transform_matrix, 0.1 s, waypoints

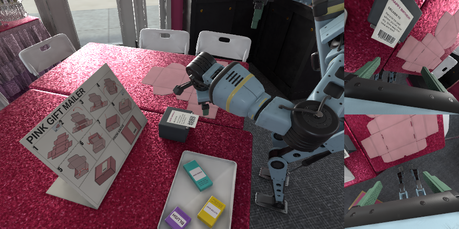R 365 25 360, 0 0 -100, 0 -100 0, 110. L 466 369 166, 6 -48 -87, 45 -77 45, 110. Base. Camera 299 1027 669, 31 -69 -66, -91 -41 -1
right matrix: 1.000 0.000 0.000 0.365 0.000 -1.000 0.000 0.025 0.000 0.000 -1.000 0.360; gripper: 0.110
left matrix: 0.891 0.451 0.056 0.466 0.419 -0.769 -0.483 0.369 -0.175 0.454 -0.874 0.166; gripper: 0.110
base: 0.000 0.000 0.000

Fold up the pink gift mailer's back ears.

right matrix: 1.000 0.000 0.000 0.365 0.000 -1.000 0.000 0.024 0.000 0.000 -1.000 0.360
left matrix: 0.921 0.390 -0.015 0.490 0.348 -0.837 -0.423 0.312 -0.177 0.384 -0.906 0.136
